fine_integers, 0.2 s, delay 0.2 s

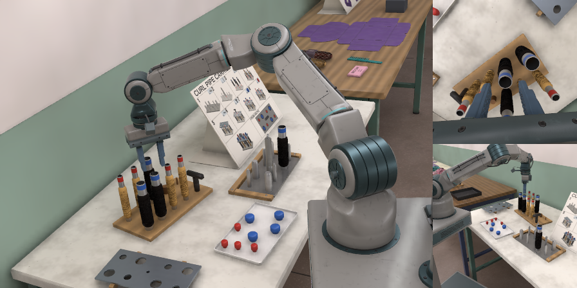R 580 -267 195, 0 0 -100, 88 47 0, 41. Base. Camera 194 993 906, 14 -88 -46, -99 -11 -10
57987,-26710,19523,-16129,-26909,14,4145,0,0,0

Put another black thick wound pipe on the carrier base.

58118,-26705,15529,-16132,-26905,3,4145,3,0,2
